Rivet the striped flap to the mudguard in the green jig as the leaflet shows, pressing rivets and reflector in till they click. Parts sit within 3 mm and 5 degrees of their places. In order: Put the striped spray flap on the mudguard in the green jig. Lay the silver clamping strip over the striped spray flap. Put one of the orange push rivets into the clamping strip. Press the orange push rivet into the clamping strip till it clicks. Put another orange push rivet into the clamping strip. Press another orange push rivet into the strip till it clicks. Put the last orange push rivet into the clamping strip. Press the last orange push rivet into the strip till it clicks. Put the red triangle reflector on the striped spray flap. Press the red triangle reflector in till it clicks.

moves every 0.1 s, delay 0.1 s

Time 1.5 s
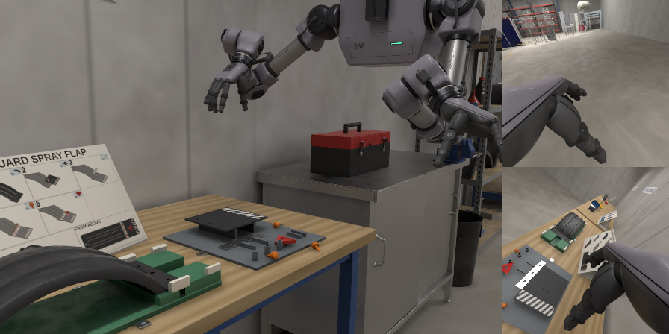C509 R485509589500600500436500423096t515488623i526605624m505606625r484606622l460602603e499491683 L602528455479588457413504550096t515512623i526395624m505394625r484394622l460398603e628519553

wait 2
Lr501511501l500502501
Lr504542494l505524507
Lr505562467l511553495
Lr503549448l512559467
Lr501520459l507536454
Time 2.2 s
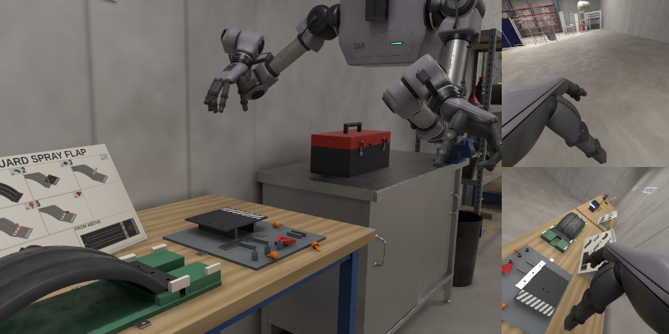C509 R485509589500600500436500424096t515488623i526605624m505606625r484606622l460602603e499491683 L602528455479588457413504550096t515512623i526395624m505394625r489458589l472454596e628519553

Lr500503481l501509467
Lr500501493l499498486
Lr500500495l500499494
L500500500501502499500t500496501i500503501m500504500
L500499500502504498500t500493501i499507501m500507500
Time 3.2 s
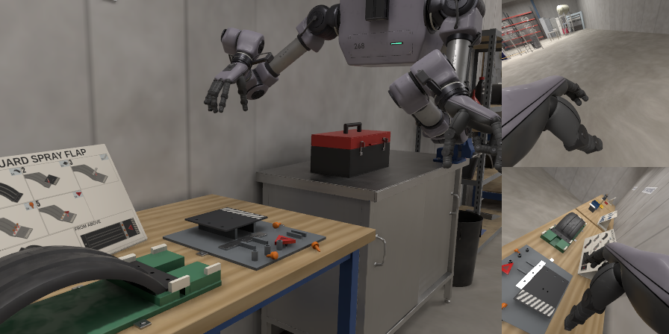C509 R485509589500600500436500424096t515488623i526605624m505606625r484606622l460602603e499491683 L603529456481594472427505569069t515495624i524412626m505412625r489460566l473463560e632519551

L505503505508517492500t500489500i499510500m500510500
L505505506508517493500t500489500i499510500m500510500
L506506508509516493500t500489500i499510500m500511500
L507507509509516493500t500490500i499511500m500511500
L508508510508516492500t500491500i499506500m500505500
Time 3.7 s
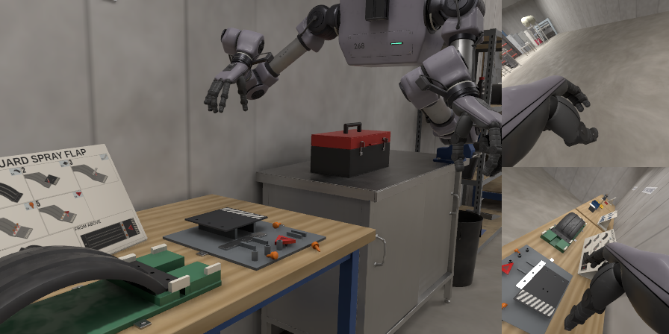C509 R485509589500600500436500424096t515488623i526605624m505606625r484606622l460602603e499491683 L606532460488599492452501587035t515479624i523428626m505429625r489460566l473463560e638519550

L508508510508516492500t500497500i499506500m500505500
L507509511509516492500t500497500
L509510512509516492500i500504499m500502499
L509512513508516493500t500490498i500506498m500505498r500499498l500500498
L509512514508516493500t500498500i500499500m500501500r500500499l500499500
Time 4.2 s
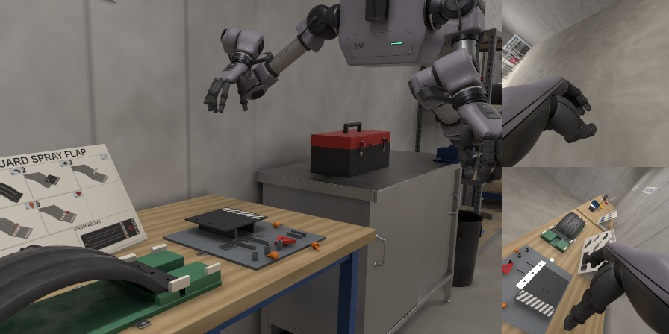C509 R485509589500600500436500423096t515488623i526605624m505606625r484606622l460602603e499491683 L611537467503600508478492597021t515471624i522437625m505435624r489460566l473463559e644520550

L510512514508516493500m500499501
L510513514509517492500i500497501m500498501r500500501l500500501
L510514515509517492500
L510514516509516492500
L511513516508516493500
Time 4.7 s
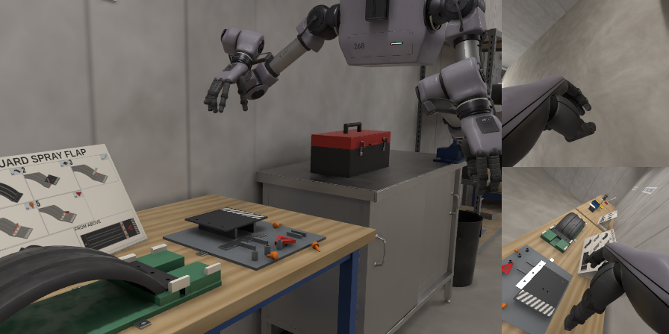C509 R485509589500600500436500424096t515488623i526605624m505606625r484606622l460602603e499491683 L616543475520596520505479598022t515472624i522434626m505434625r489460566l473462560e650520553

L511514516508516493500
L510514516508516493500
L510516517509516492500
L510515517509516492500
L511515517509516492500
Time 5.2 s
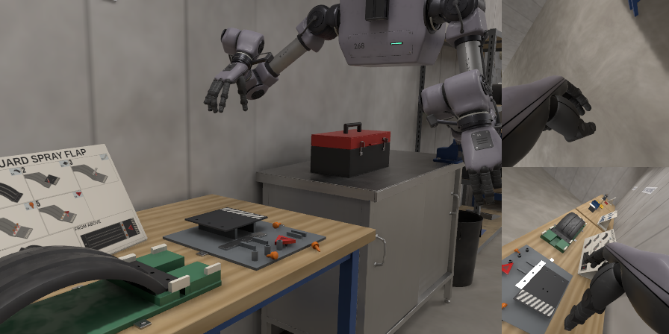C509 R485509589500600500436500424096t515488623i526605624m505606625r484606622l460602603e499491683 L623551484540588525529462588023t515472624i522434626m505434625r489460566l473462560e653521557

L510515516508516493500
L510515516508516492500
L510515516508516492500
L509515516509517492500
L509514516509517493500
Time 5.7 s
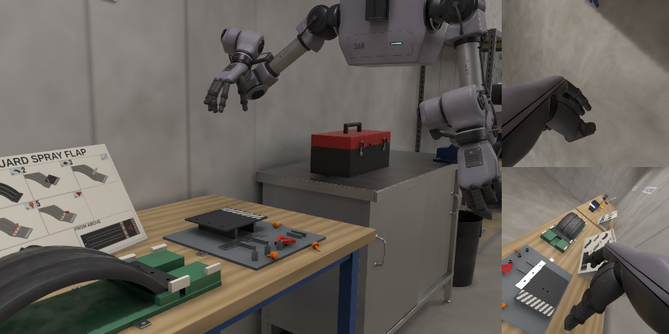C509 R485509589500600500436500424096t515488623i526605624m505606625r484606622l460602603e499491683 L628558492558578523546445570023t515472624i522434626m505434625r489460566l473462560e654523563

L509514515508516492500
L509513514508516492500
L508513514508516493500
L508513513509516493500
L507512513509516492500
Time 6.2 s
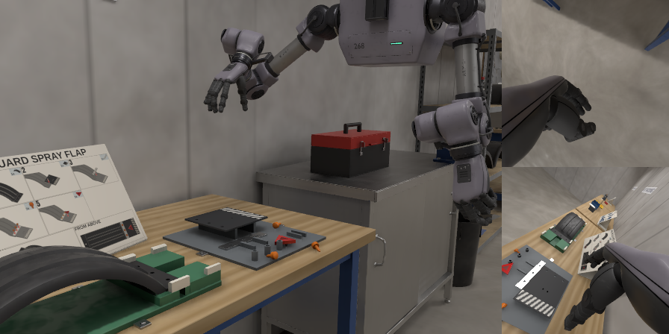C509 R485509589500600500436500424096t515488623i526605624m505606625r484606622l460602603e499491683 L634565500574566515554429545023t515472624i522434626m505434625r489460566l473462560e653524569

L506511511508516492500
L506510511508517492500
L506509510508516492500
L504509509508516492500
L503508508509516492500
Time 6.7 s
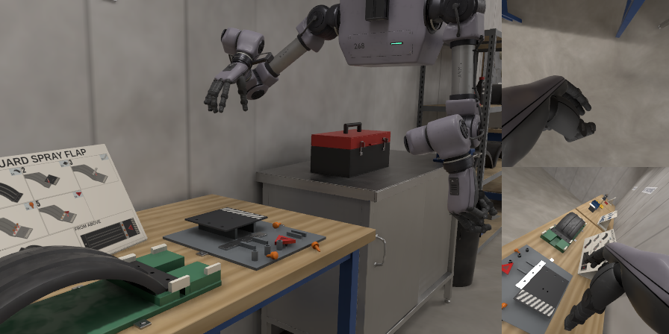C509 R485509589500600500436500424096t515488623i526605624m505606625r484606622l460602603e499491683 L637569504584554500553417518023t515472624i522434626m505434625r489460566l473462560e649525574

L503507507509517492500
L502506505508516493500
L501504504507514494500
L500502502505510495500
L500501501503506497500
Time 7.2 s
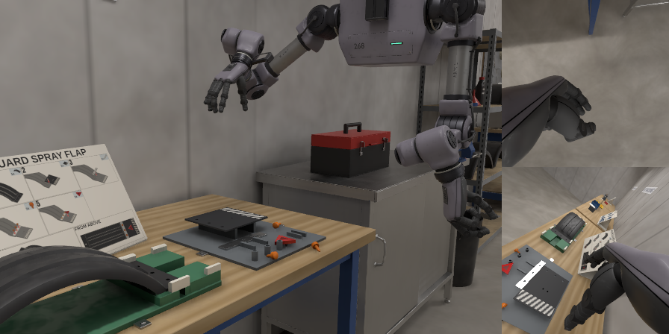C509 R485509589500600500436500424096t515488623i526605624m505606625r484606622l460602603e499491683 L638571506588544485544410494023t515472624i522434626m505434625r489460566l473462560e645525577

hold
hold
hold
B500501497
B499502492
B499503486
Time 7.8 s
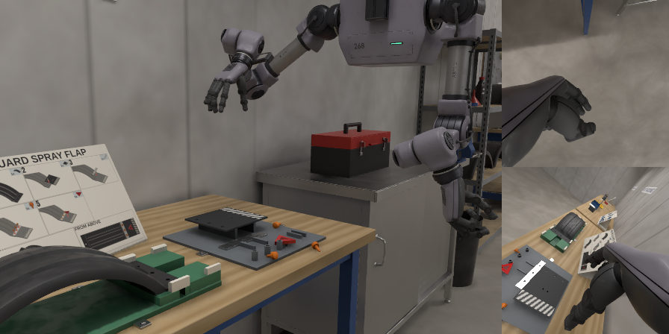C509 R485509589500600500435500424096t515488623i526605624m505606625r484606622l460602603e500491684 L637572506588544483543410492023t515472624i522434626m505434625r489460566l473462560e644525577

B499504481
B498506475
B498507470
L501500500 B497509464
B497510460
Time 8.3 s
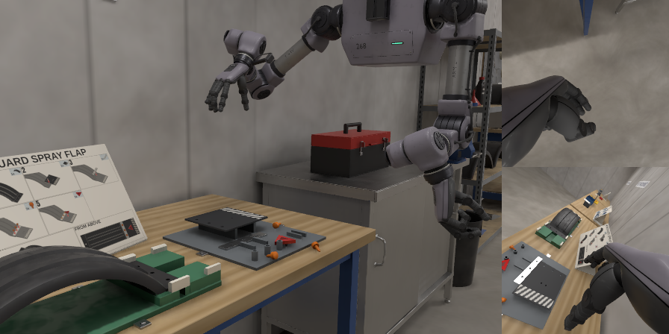C509 R485509599500600500429500430096t515488623i526605624m505606625r484606622l460602603e509490693 L630572503587544476542410488023t515472624i522434626m505434625r489460566l473462560e643525572

B497511454
B497512449
B497513444
B497514441
B496515437
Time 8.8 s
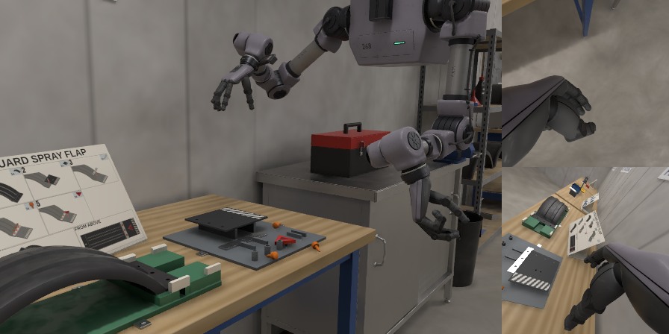C509 R488509619500600500418500443096t515488623i526605624m505606625r484606622l460602603e530490707 L614572498581544460539410481023t515472624i522434626m505434625r489460566l473462560e638525564

B496516433
B496517428
B496517426
B495518422
B495519421
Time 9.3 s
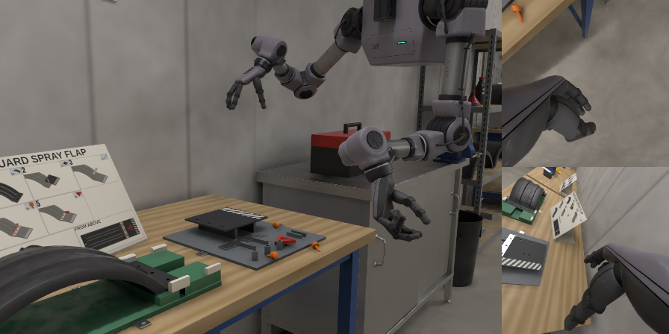C509 R498509645500600500406500466096t515488623i526605624m505606625r484606622l460602603e562490721 L590571497568544441533410472023t515472624i522434626m505434625r489460566l473462560e630525554

B495520418
B495521414
B495520414
B495521411
B496521411
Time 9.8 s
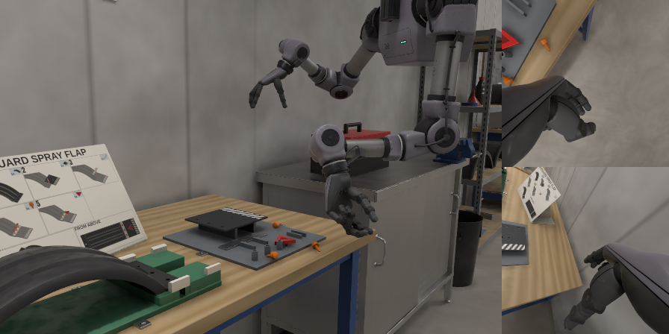C509 R519509672500600500400500495096t515488623i526605624m505606625r484606622l460602603e603490725 L563572503548544424523410463023t515472624i522434626m505434625r489460566l473462560e617525546

B495522408
B495522408
B495522408
B495522410
B495522409
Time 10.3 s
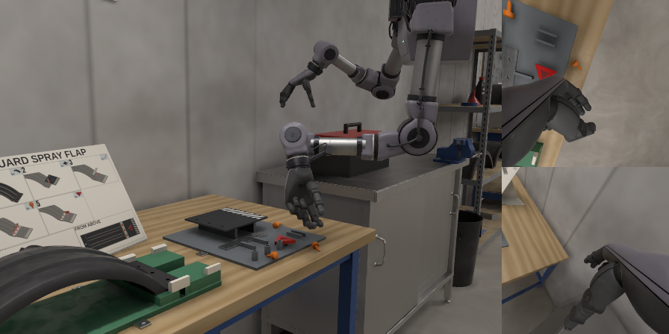C509 R549509692500600500404500528096t515488623i526605624m505606625r484606622l460602603e645490716 L536572518521544412510410458023t515472624i522434626m505434625r489460566l473462560e601525541

B495522409
B495521411
B495520415
B495520414
B496520416
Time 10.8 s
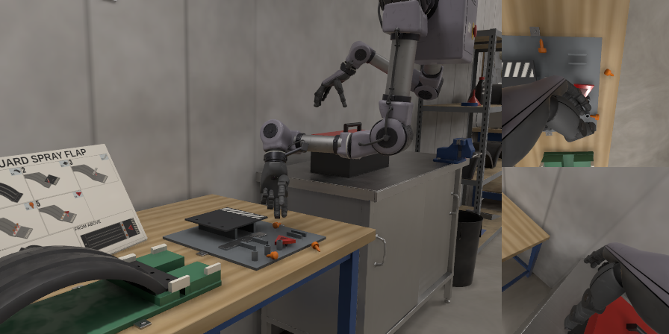C509 R583509702500600500417500556096t515488623i526605624m505606625r484606622l460602603e682490694 L516572541493544410496410457023t515472624i522434626m505434625r489460566l473462560e586525542

B496519419
B496518425
B495518426
B495517430
B496516433
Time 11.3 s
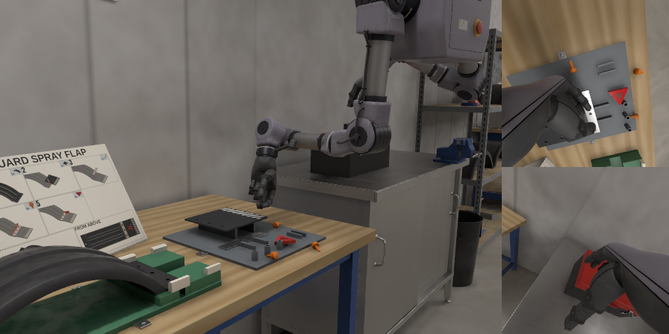C509 R614509701500600500436500577096t515488623i526605624m505606625r484606622l460602603e706490667 L506572565468544416484410459023t515472624i522434626m505434625r489460566l473462560e573525547

B497515437
B497514441
B496512447
B496511451
B497510456
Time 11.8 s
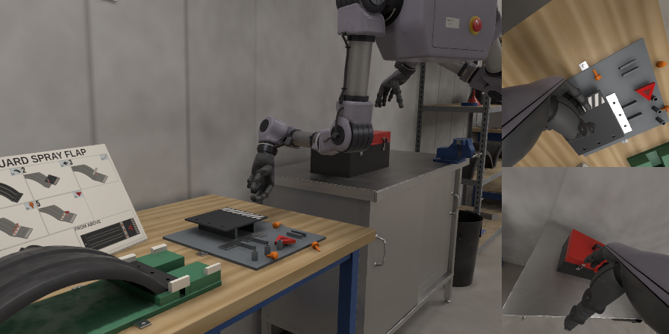C509 R637509695500600500454500589096t515488623i526605624m505606625r484606622l460602603e720490643 L502572585451544425476410463023t515472624i522434626m505434625r489460566l473462560e564525553

B498509462
B498508466
B498507471
B498505477
B499504483
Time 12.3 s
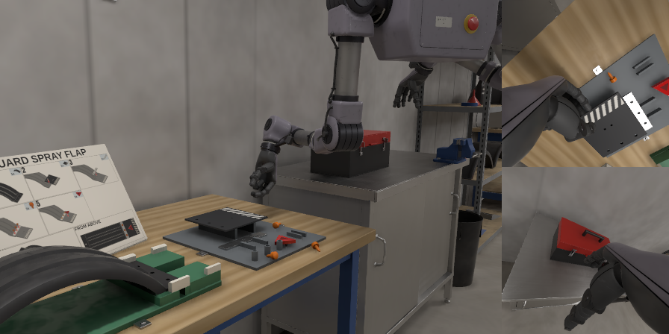C509 R650509689500600500465500594096t515488623i526605624m505606625r484606622l460602603e725490629 L502572597442544431472410467023t515472624i522434626m505434625r489460566l473462560e560525557

B499503488
hold
hold
hold
hold
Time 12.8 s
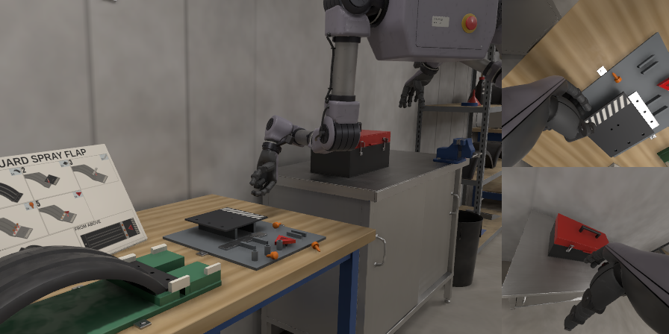C509 R653509687500600500468500595096t515488623i526605624m505606625r484606622l460602603e726491626 L502572599440544433471410467023t515472624i522434626m505434625r489460566l473462560e559525557

hold
L499506498
L498514495
L496526490500499500500
L494535486500498500500
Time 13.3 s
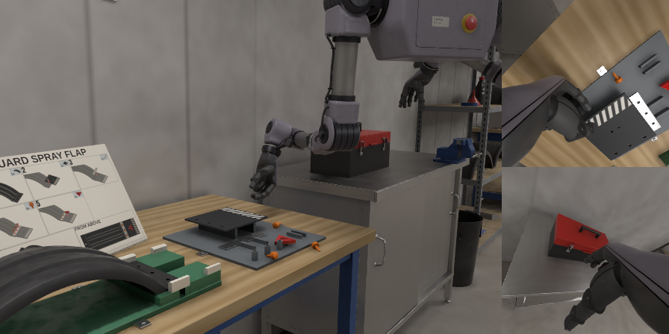C509 R653509688500600500468500595096t515488623i526605624m505606625r484606622l460602603e726491626 L502577597440544433471410467023t515472624i522434626m505434625r489460566l473462560e559525556

L489535482
L486530479501499500500
L483517477501499500500
L482507478
L486501485
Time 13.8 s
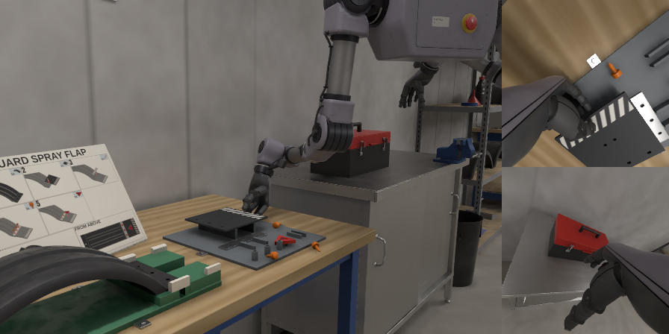C509 R653509687500600500468500595096t515488623i526605624m505606625r484606622l460602603e726491626 L494589587442544431472410467023t515472624i522434626m505434625r489460566l473462560e552524549

L493500492
L498500497
hold
hold
Lt500498500i500503500m500502500
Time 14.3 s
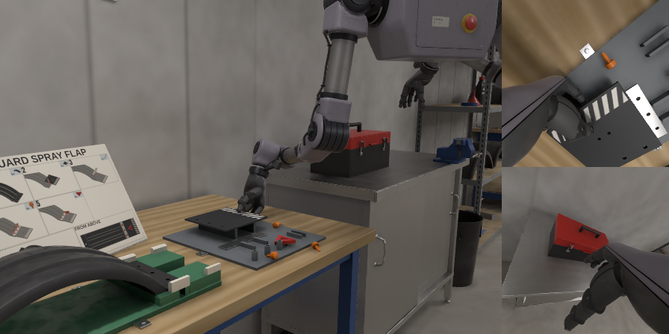C509 R652509687500600500468500595096t515488623i526605624m505606625r484606622l460602603e726491626 L492589584442544431472410466023t515472624i522434626m505434625r489460566l473462560e550524547

Lt500494500i499506500m500505500
Li499506500
Lt500495500i499507500m500505500
Lt500496500i499507500m500505500
Lt499500500i499507499m500505500
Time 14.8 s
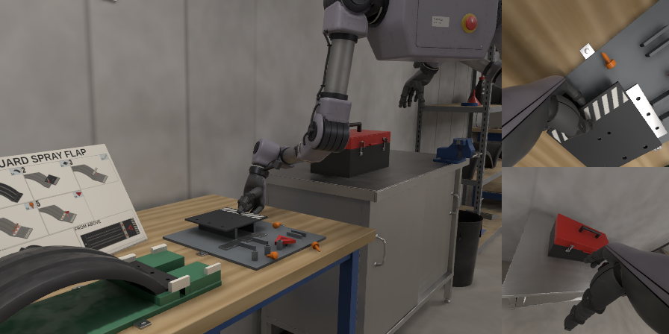C509 R653509687500600500468500595096t515488623i526605624m505606625r484606622l460602603e726491626 L492589584442544431472410466009t515466625i521443626m505441625r489460566l473462560e550524547

Lt500501500i499506499m500505500
Li500502500m500505500
Lm500505500
Lt501484495i499507497m500505497r500500499l500500499
Lt503471488i499514493m500509493r500500497l500500497
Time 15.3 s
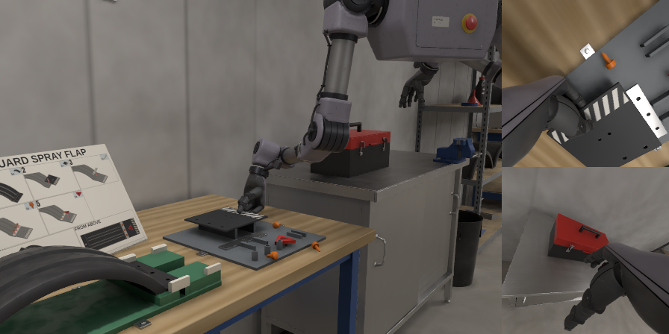C509 R653509687500600500468500595096t515488623i526605624m505606625r484606622l460602603e726491626 L493589584442544431472410466003t515466625i521447626m505448625r489460566l473462559e550524547

Lt505463482i499518491m500514490
L500500500499500500500t505465483r500500497l500500497
L501498501498500502500r500500497
L501496501496500504500t505467484l500500498
L501493501492500507500r500500497l500500498
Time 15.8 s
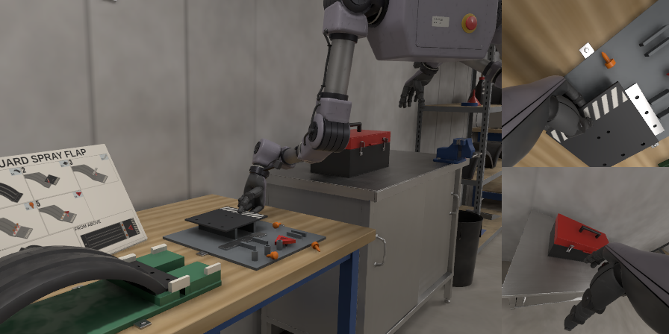C509 R653509687500600500468500595096t515488623i526605624m505606625r484606622l460602603e726491626 L492588584441540430475408469000t514463624i521448625m505448624r489460561l473462555e551524548

L500489501488500510500
L501487501486500512500i499518492r500499497l500499498
L501487501485500513500
L501487501485500513500
L500488500485500513500t506466482i499516492m500511494r500499498l500499498
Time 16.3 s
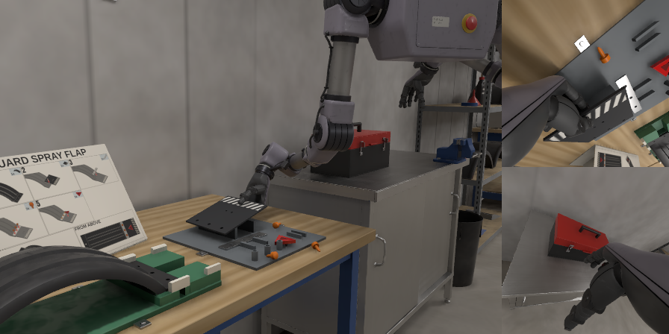C509 R653509687500600500468500595096t515488623i526605624m505606625r484606622l460602603e725491626 L493581584436510424494400493000t514464624i521450625m505450622r488459557l473461553e555525558

L500490500488500510500
L500494500492501506500
L500497501496501503500
hold
hold
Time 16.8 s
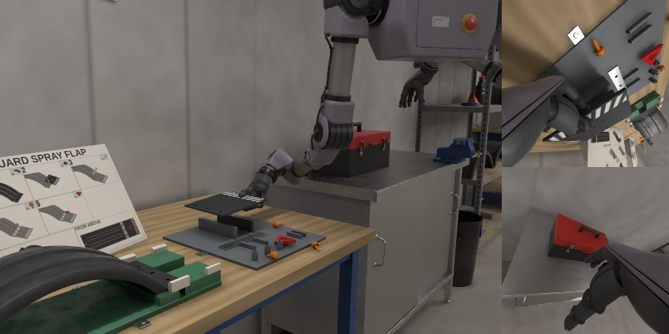C509 R653509687500600500468500595096t515488623i526605624m505606625r484606622l460602603e725491626 L493578585435493424504400505000t514464624i521450624m505450622r488458556l472461551e556524562

Lm500510495r500499500l500499500
L500499498
L498494493499499501500
L496489486
L491488471499499501500
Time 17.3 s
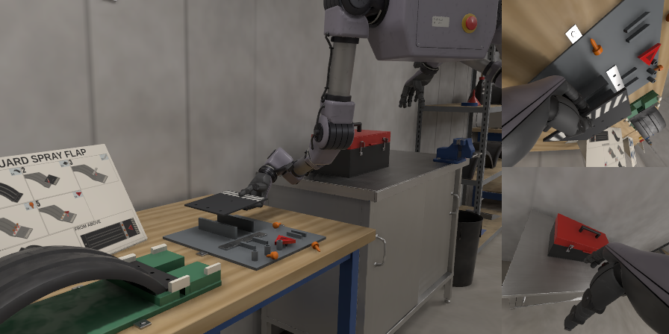C509 R653509688500600500468500595096t515488623i526605624m505606625r484606622l460602603e726491626 L492575582436492424505400506000t514464624i521450624m505450623r488457556l472460551e556525559

L487490456499499501500
L484493445498499502500
L484496444t506465482m500509496
L484499445499499501500
L484501443499498501500
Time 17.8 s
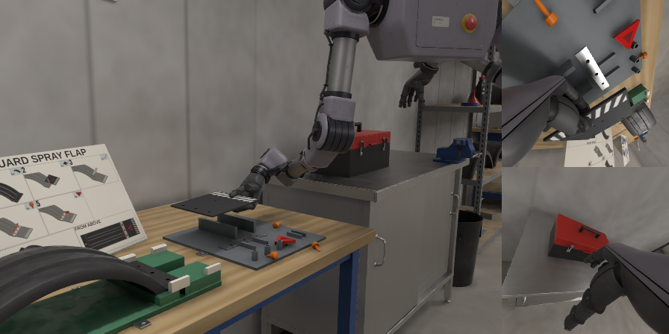C509 R653509688500600500468500595096t515488623i526605624m505606625r484606622l460602603e726490626 L485572556437490423506400507000t514464624i521450624m505449623r488457556l472460551e551522535

L484502444
L484504445499499501500
L485505445499499501500
L485506444499499501500
L485508445499499501500
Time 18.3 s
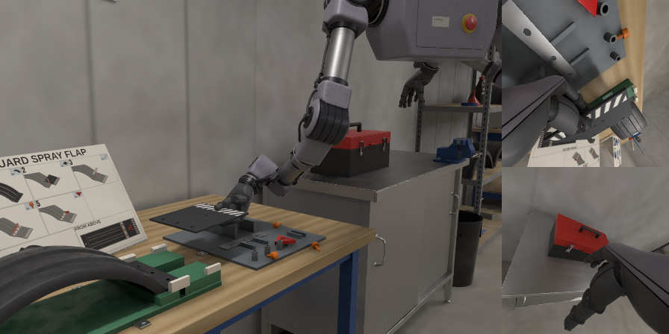C509 R653509687500600500468500595096t515488623i526605624m505606625r484606622l460602603e726490626 L477575527439488422508401509000t514464624i521450624m505449623r488457556l472460551e543513514

L484511445499499501500
L486514450499499501500
L488516456499499501500
L492514471
L496511486500500501500
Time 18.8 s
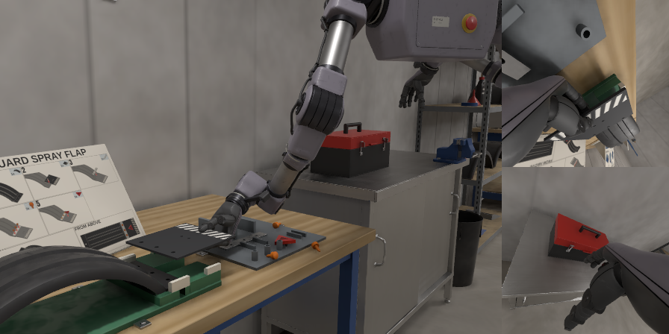C509 R653509687500600500468500595096t515488623i526605624m505606625r484606622l460602603e726491626 L471581503441486421509401511000t514464624i521450624m505449623r488457556l472460551e538507507

hold
hold
L500500500t506465481m500508496
hold
L500501500
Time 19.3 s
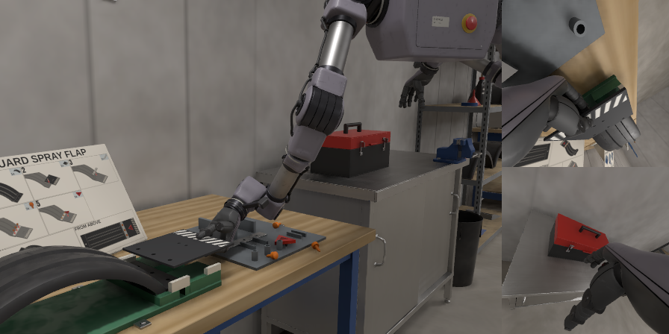C509 R653509687500600500468500595096t515488623i526605624m505606625r484606622l460602603e726491626 L471583502441486421510401511000t514464624i521450624m505449623r488457556l472460551e539508508

L500504501500501500500
L500509500501502499500
L500511500506502496500
L500510500511501492500
L499507499515501489500
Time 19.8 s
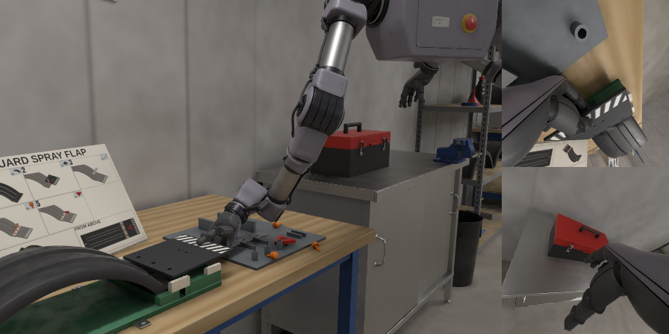C509 R653509688500600500468500595096t515488623i526605624m505606625r484606622l460602603e726491626 L471588503439496421504400502000t514463624i521450625m505449623r488457556l472460551e538507507

L499504499516502488500
L499501499516502488500
L499500499515501487500i499518491m500509496
L499501499514499486500
L499501499513498487500
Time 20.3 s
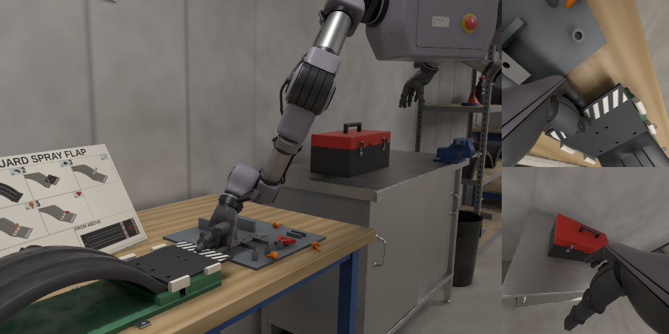C509 R653509687500600500468500595096t515488623i526605624m505606625r484606622l460602603e726491626 L471590502440530426482405476000t514462623i521448625m505447625r488457556l472460551e529493495

L499501500510498490500t506468483i498520490m500512494
L499501500506499493500
L500501500504499496500
hold
hold
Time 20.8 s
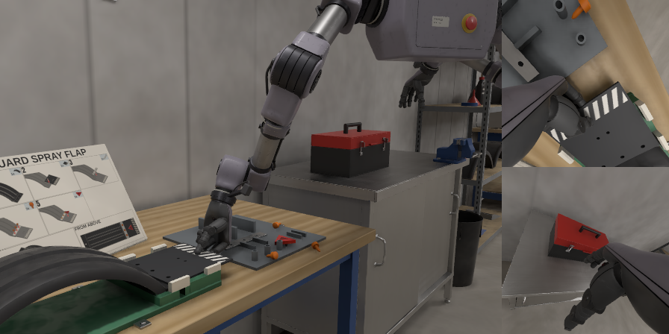C509 R652509687500600500468500595096t515488623i526605624m505606625r484606622l460602603e726491626 L470591502445543429474410466000t514462623i521448625m505447625r488457556l472460551e523486493

L500500500500500500500
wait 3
Lt505472487i499518492m500510495
Lt502488496i499508497m500504498
Lt500501500i500500499m500499500
Li500499500
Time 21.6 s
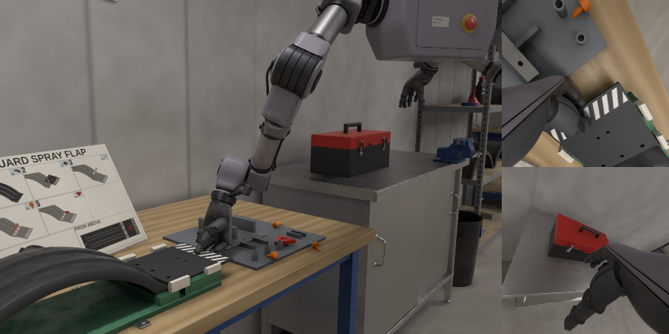C509 R653509687500600500468500595096t515488623i526605624m505606625r484606622l460602603e726491626 L470591502444542428475409467001t514463624i521447626m505447625r488457556l472460551e524487493

hold
Lt500500499i500500499m500500499
Lt500502500i500499500m500498500
Lt500506500i501493500m500493500r500501502l500501502
Lt501510501i501489500m500489500r500502506l500501504
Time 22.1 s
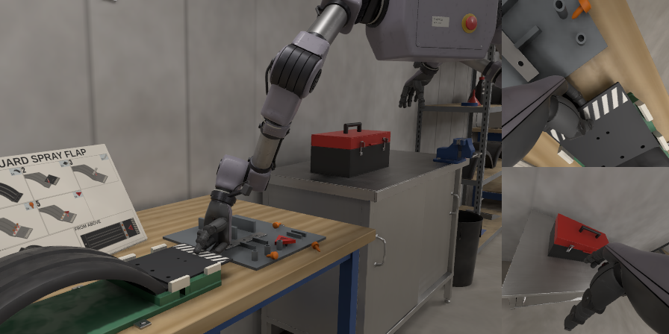C509 R653509687500600500468500595096t515488623i526605624m505606625r484606622l460602603e725491626 L470591502445543429474410466009t514467623i521443625m505443625r488457556l472460551e523486493

Lt501507501m500492500r500503507l500501504
Lt500502501i500496500r500502506l500501505
Lt500499500i500499500r500501504l500501504
Lr500500503l500501503
L502501502t500499500l500501502
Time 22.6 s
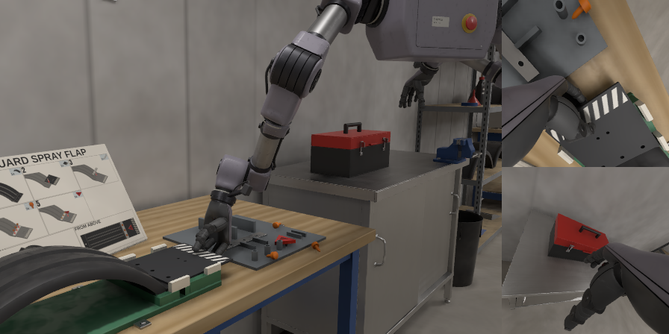C509 R653509687500600500468500595096t515488623i526605624m505606625r484606622l460602603e726491626 L470591502445543429474410466022t515472624i522435625m505435625r489460565l473462558e523486493

L505501505501500499500
L511501511
L515500516501500499500
L517496519501499499500
L515489518
